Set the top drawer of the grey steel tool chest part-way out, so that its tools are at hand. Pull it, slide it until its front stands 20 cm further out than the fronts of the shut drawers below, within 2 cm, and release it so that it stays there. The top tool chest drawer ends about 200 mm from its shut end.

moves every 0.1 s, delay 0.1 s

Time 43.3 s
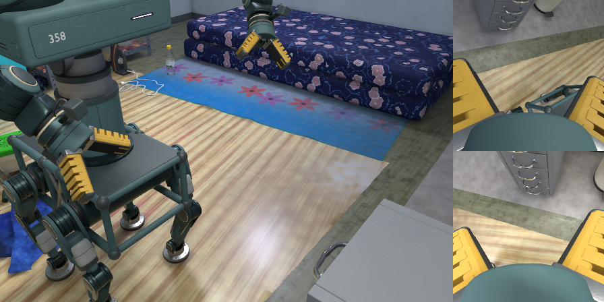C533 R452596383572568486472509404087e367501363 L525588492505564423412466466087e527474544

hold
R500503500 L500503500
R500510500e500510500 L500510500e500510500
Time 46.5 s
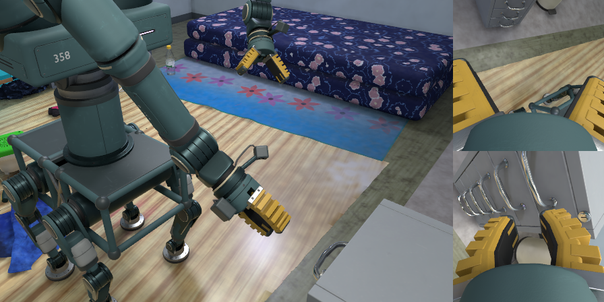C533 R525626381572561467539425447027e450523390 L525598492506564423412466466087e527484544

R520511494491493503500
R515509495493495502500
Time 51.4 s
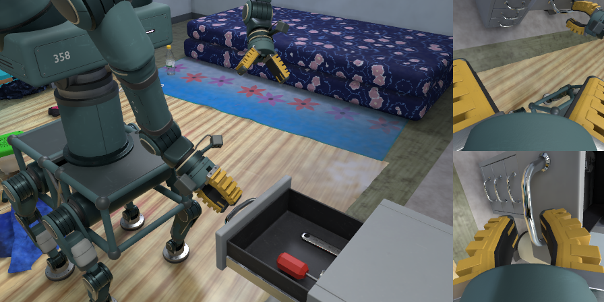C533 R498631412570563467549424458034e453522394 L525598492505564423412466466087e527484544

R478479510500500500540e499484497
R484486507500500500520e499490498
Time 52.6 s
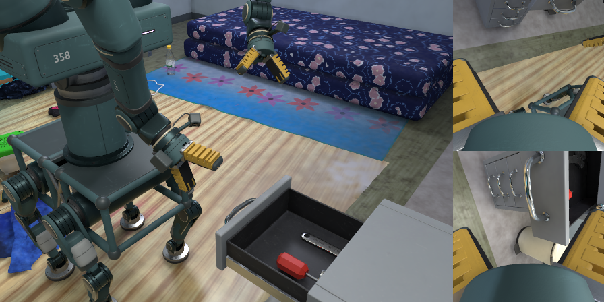C533 R489623416570563467549424458087e453517393 L525598492505564423412466466087e527484544

hold
hold
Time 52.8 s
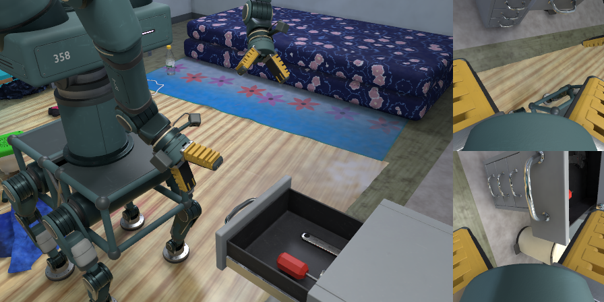C533 R489623416570563467549424458087e453517393 L525598492505564423412466466087e527484544

done
